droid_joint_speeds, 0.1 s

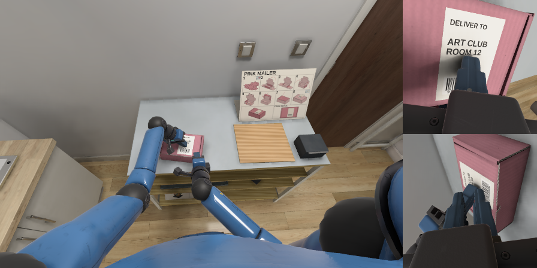R joints -40 -13 108 -43 -53 147, 481 -42 146, 85 -1 -53, -53 7 -85, 13. L joints -12 26 62 26 -80 -3, 593 8 86, 6 -45 -89, -24 -87 43, 0. Torso joints 823. Base. Head -8 56. Camera 100 -10 887, 56 -8 -82, -14 -99 0

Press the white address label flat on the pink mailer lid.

[0.08, 0.00, 0.10, 0.17, -0.30, -0.47, 0.86, 0.00, -0.17, 0.39, -0.02, -0.19, 0.10, 1.00, 0.000, 0.000, 0.000, 0.00, 0.00, 0.00]
